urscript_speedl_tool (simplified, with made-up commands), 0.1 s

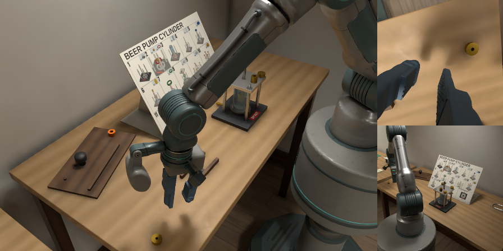R -43 626 502, -12 99 -4, -92 -12 -38, 31. Base. Camera 695, 0 62 78, 100 0 0

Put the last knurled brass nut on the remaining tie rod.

speedl(in_tool([0.128, 0.157, 0.095, 0.00, 0.00, 0.00]), a=5)
rq_move(166)
set_base([0.000, 0.000, 0.00])
